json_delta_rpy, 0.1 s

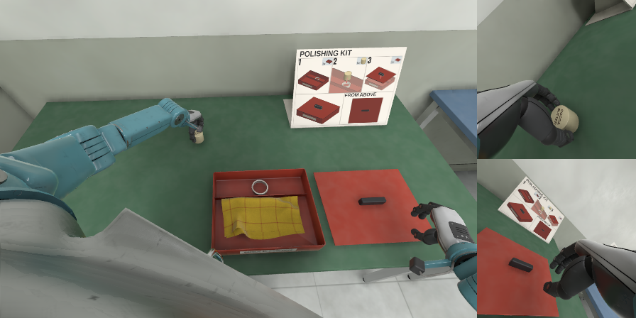R 468 -281 142, 37 3 -93, 92 7 37, 28, tips 15 25 124, 24 68 125, 6 68 125. L 546 453 37, 0 0 -100, -97 -25 0, 55, tips 15 -11 124, 21 -82 126, 4 -80 126. Base. Camera 95 33 675, 52 27 -81, 46 -89 0

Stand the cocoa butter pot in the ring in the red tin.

{"right": {"grip": 0.30}, "left": {"grip": 0.48, "thumb": {"thumb_x": 0.0, "thumb_y": -1.0, "thumb_z": 0.0}, "index": {"index_x": 0.0, "index_y": 1.1, "index_z": 0.0}, "middle": {"middle_x": 0.0, "middle_y": 1.3, "middle_z": 0.0}}}
